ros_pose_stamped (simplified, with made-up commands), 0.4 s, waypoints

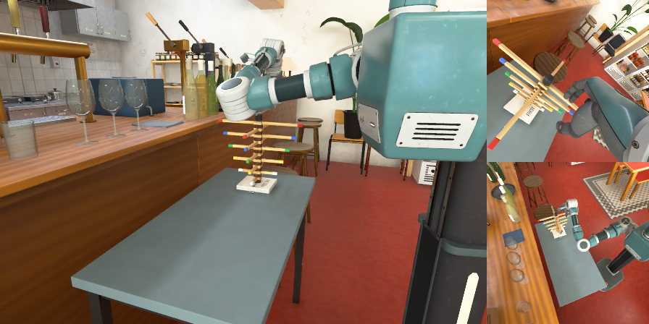R 318 -603 1108, 0 0 -100, -11 -99 0, 48, tips 14 15 125, 24 78 125, 7 78 126, -10 40 66, -21 39 59. Base. Camera 264 592 1215, 13 -95 -28, -99 -13 1
pose: {position: {x: 0.3175, y: -0.6028, z: 1.1084}, orientation: {x: -0.999, y: 0.053, z: -0.002, w: 0.002}}
gripper: {position: 0.0480}
thumb: {thumb_x: 0.0144, thumb_y: 0.0153, thumb_z: 0.1247}
index: {index_x: 0.0237, index_y: 0.0784, index_z: 0.1251}
middle: {middle_x: 0.0066, middle_y: 0.0782, middle_z: 0.1258}
ring: {ring_x: -0.0097, ring_y: 0.0400, ring_z: 0.0658}
little: {little_x: -0.0215, little_y: 0.0395, little_z: 0.0591}
base: {forward: 0.0000, left: 0.0000, turn_left: 0.000}

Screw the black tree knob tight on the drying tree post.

finished: true
